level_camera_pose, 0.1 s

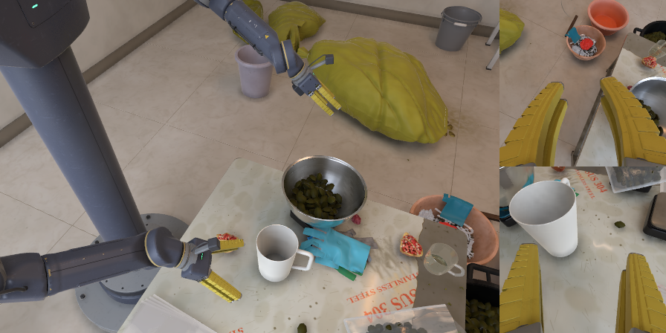R -28 854 412, 82 57 4, -4 13 -99, 110. L 271 691 916, 72 69 -8, 8 -19 -98, 51. Camera 979, 0 73 68, 100 0 0
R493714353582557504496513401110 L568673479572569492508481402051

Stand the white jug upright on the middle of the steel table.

R492715360581558505504503400110 L568673479572569492508481402050
